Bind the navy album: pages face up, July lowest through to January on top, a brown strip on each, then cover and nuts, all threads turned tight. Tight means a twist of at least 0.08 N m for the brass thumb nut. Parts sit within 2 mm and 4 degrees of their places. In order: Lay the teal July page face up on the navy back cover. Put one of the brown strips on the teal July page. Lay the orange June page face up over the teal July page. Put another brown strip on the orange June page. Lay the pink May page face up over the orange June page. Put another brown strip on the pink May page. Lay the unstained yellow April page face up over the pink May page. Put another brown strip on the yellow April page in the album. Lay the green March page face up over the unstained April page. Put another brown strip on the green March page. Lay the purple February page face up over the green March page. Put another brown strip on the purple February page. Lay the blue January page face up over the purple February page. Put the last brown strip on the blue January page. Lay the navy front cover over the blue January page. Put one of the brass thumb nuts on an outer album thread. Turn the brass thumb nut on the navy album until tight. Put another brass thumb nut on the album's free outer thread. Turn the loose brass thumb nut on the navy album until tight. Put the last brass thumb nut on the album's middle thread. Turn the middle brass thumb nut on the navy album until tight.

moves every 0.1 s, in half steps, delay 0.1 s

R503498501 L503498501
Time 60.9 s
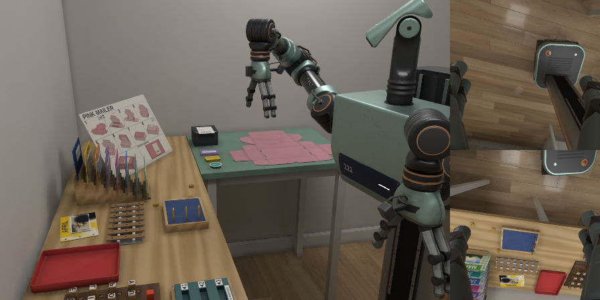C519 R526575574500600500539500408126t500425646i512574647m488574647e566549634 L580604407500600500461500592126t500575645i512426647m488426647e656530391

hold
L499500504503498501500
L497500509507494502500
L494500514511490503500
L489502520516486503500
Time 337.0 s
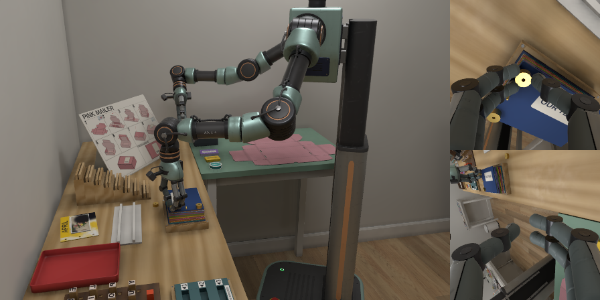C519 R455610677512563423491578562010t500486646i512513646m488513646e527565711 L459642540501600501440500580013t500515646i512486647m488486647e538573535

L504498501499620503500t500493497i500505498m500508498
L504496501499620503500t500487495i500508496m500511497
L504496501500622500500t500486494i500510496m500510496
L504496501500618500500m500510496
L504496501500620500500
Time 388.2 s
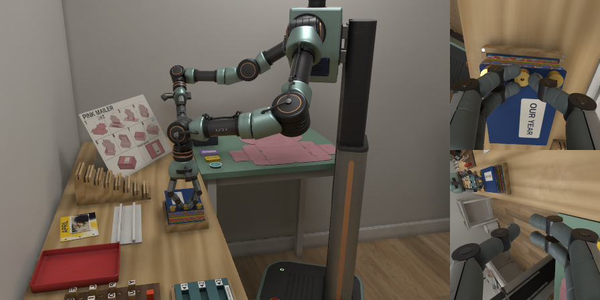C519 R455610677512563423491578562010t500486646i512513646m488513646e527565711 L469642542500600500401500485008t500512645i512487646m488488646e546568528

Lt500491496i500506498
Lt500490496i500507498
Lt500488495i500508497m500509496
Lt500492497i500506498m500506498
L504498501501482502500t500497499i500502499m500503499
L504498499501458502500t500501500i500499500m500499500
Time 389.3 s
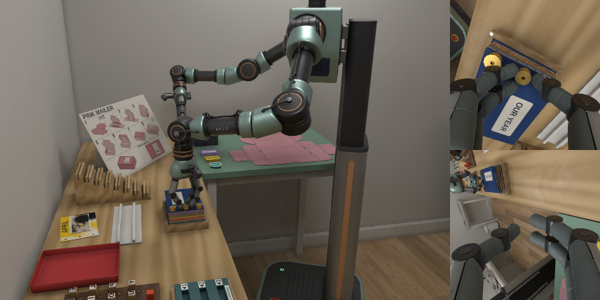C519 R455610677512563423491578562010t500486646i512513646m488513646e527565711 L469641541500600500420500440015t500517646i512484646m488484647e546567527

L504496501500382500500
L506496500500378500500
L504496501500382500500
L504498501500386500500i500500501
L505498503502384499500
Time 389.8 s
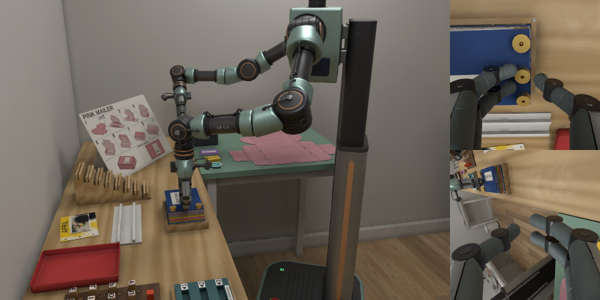C519 R455610677512563423491578562010t500486646i512513646m488513646e527565711 L469641541500600500523500403020t500519646i512483646m488482647e546566526

L505498503502384499500
L503496503500382500500
L503496503500380500500
L503496503500378500500
L503498503500378500500
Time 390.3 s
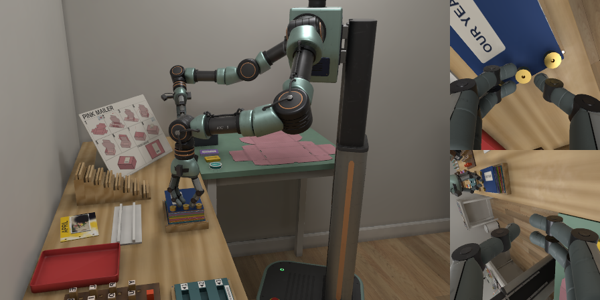C519 R455610677512563423491578562010t500486646i512513646m488513646e527565711 L470641541500600500596500472020t500519646i512482647m488482647e547566526

L503498503500378500500
L503496503500378500500
L501496504500380500500
L501498504500378500500
L501498504500380500500
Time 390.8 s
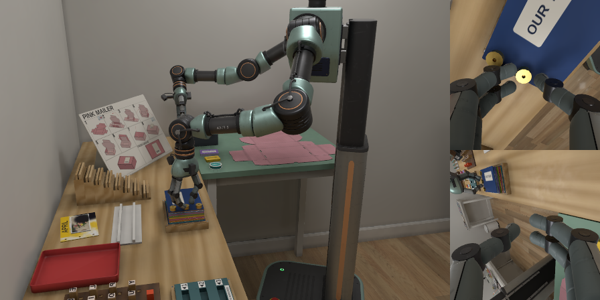C519 R455610677512563423491578562010t500486646i512513646m488513646e527565711 L470641542500600500569500572020t500519646i512482647m488482647e547566526

L501496502500380500500
L500496500500380500500
L500498500500376500500
L502498499500376500500
L502500499500376500500
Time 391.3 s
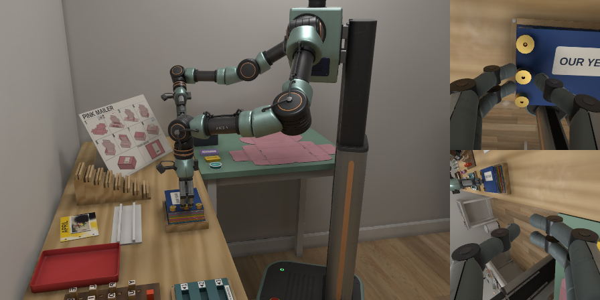C519 R455610677512563423491578562010t500486646i512513646m488513646e527565711 L469641542500600500480500598020t500519646i512482647m488482647e546567527

L502504499500378500500
L502508499500400500500
L503504501500448500500
L503500501500484500500
L503496501500498500500
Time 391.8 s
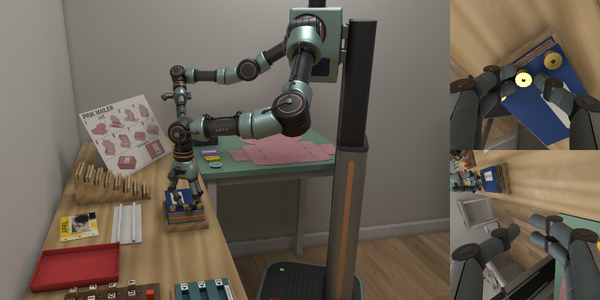C519 R455610677512563423491578562010t500486646i512513646m488513646e527565711 L469642542500600500411500545020t500519646i512482647m488482647e546568528

L503496501
hold
hold
L503498501500520500500t500495500i500505500m500504500
L503498503500544500500t500494500i500506500m500505500
L503496503500576500500t500494500i500506500m500505500
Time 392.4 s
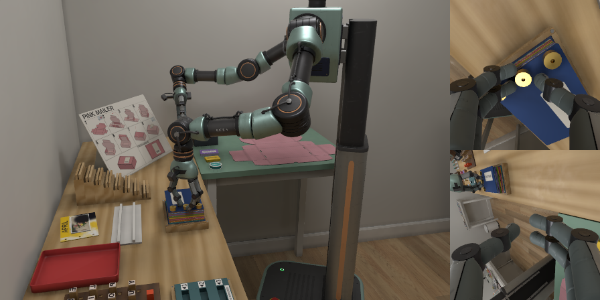C519 R455610677512563423491578562010t500486646i512513646m488513646e527565711 L469642542500600500411500546020t500519646i512482647m488482647e546568528

L503496503501602502500t500494500i500507500m500505500
L505496503501616502500t500498499i500503499m500501500
L504498501501620502500t500493497i500506497m500505498
L504498501500620500500t500488494i500510495m500509496
L504498501500618500500t500484492i500512494m500511495
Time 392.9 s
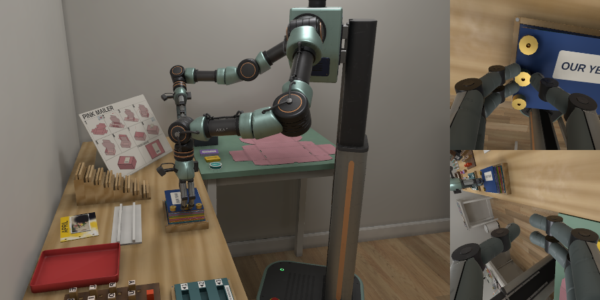C519 R455610677512563423491578562010t500486646i512513646m488513646e527565711 L469642542500600500471500596011t500515647i512487648m488486647e546568527

L504496501499618503500t500485493
L506496500499622503500i500512495
L506496498500620500500
L504496499500622500500
L504496499500618500500
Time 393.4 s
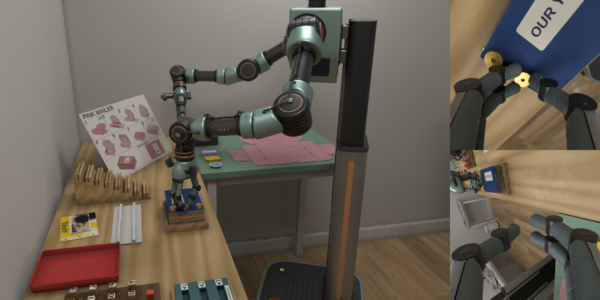C519 R455610677512563423491578562010t500486646i512513646m488513646e527565711 L470642542500600500570500571008t500513645i512488647m488488646e547568527

L504496499501620502500
L501496497501618502500
L501496497499620503500
L501496497499620503500
L502496499498620501500
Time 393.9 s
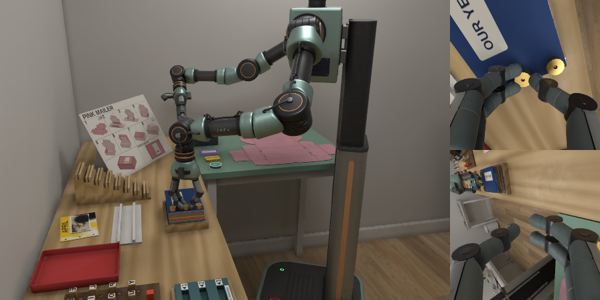C519 R455610677512563423491578562010t500486646i512513646m488513646e527565711 L470642542500600501593500464008t500513645i512488647m488488646e547567527

L500496500500620500500
L500496500500620500500
L500496500501622502500
L501496502499622503500
L501496502498618501500
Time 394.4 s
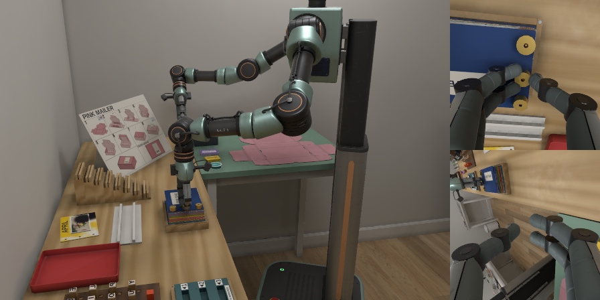C519 R455610677512563423491578562010t500486646i512513646m488513646e527565711 L469642541500600501512501401008t500513645i512488647m488488646e546567527

L501496502500622500500
L501496502500622500500
L501496504501618502500
L501496504501618502500
L503496503500610500500
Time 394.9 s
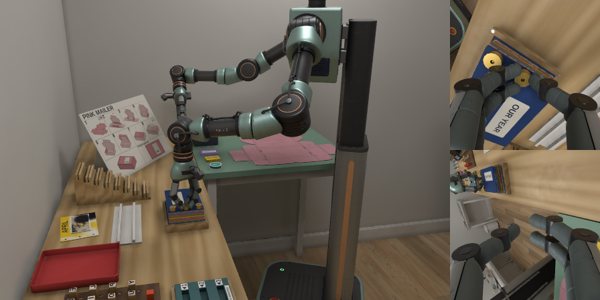C519 R455610677512563423491578562010t500486646i512513646m488513646e527565711 L469643541500600500426500433008t500513645i512488647m488488646e546568527

L503496503498596501500
L503496503498562501500
L503496501500526500500
hold
hold
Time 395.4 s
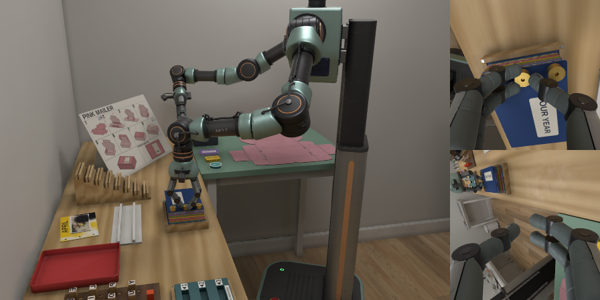C519 R455610677512563423491578562010t500486646i512513646m488513646e527565711 L469643542500600500400500505008t500513645i512488647m488488646e546569528

L503496501501478502500t500488495i500510496m500509496
L504494501501450502500t500495498i500504499m500504499
L504492501500420500500t500501500i500499500m500499500
L504488499499398498500t500502500i500498500m500498500
L504488499500386500500t500503500i500497500m500497500
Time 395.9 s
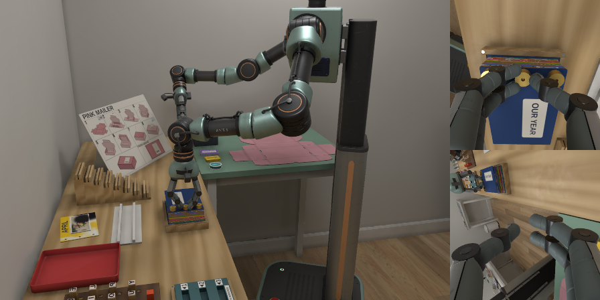C519 R455610677512563423491578562010t500486646i512513646m488513646e527565711 L469642542500600501402500481009t500514646i512488647m488487646e546568527

L504490501500384500500t500504500i500496500m500496500
L504494501500382500500m500497500
L504496499500378500500i500497500
L506498498500380500500
L504498501502382499500
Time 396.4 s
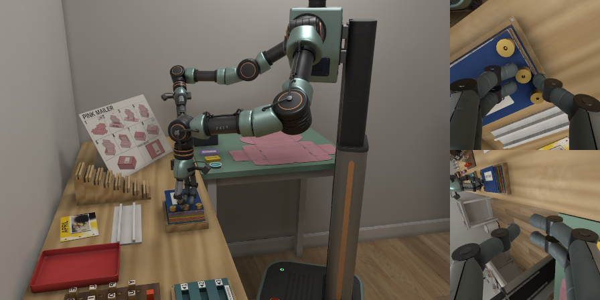C519 R455610677512563423491578562010t500486646i512513646m488513646e527565711 L469641541499600500464500407018t500518646i512483647m488483647e546566526

L505496503502384499500
L505496503500384500500m500499500
L505498503499384498500
L505498503502382499500
L503496503500384500500
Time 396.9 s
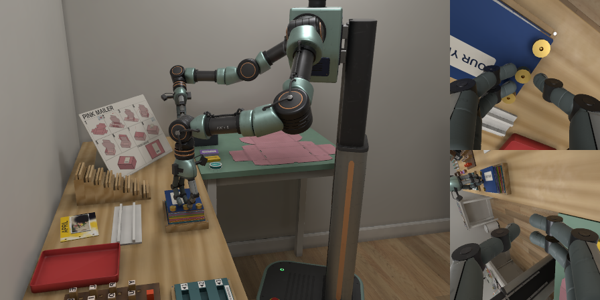C519 R455610677512563423491578562010t500486646i512513646m488513646e527565711 L470641541500600500571500430019t500519646i512482647m488482646e546566526

L503496503500380500500
L504498505500380500500
L503498503500378500500
L501496504500378500500
L501496504500378500500
